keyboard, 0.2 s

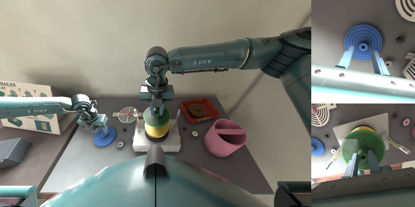R 5 328 270, 1 100 0, 100 -1 -1, 24. L -287 496 275, 0 100 0, 100 0 0, 45. Base. Head 0 46. Camera 558, 0 72 70, 100 0 0

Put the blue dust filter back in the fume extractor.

R> f4 x24 L> f7
